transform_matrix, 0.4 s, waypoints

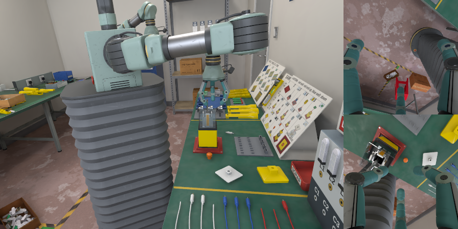R 383 -174 253, 0 -1 -100, -43 -90 1, 56, tips 0 -36 147, 31 18 147, -32 18 147. L 304 450 433, 0 0 -100, 50 -87 0, 142, tips 0 82 147, 71 -41 147, -71 -41 147. Base. Camera -35 -911 532, 28 89 -37, 94 -33 -8
right matrix: 0.904 -0.427 -0.003 0.383 -0.427 -0.904 -0.013 -0.174 0.003 0.013 -1.000 0.253; gripper: 0.056; thumb: 0.000 -0.036 0.147; index: 0.031 0.018 0.147; middle: -0.032 0.018 0.147
left matrix: 0.866 0.500 0.003 0.304 0.500 -0.866 -0.001 0.450 0.002 0.002 -1.000 0.433; gripper: 0.142; thumb: 0.000 0.082 0.147; index: 0.071 -0.041 0.147; middle: -0.071 -0.041 0.147
base: 0.000 0.000 0.000

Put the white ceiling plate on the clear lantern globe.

right matrix: 0.927 -0.375 -0.004 0.358 -0.375 -0.927 -0.008 -0.287 -0.001 0.009 -1.000 0.184; gripper: 0.035; thumb: 0.000 -0.023 0.145; index: 0.018 0.011 0.145; middle: -0.019 0.011 0.145
left matrix: 0.866 0.501 0.003 0.304 0.501 -0.866 0.001 0.450 0.003 0.001 -1.000 0.433
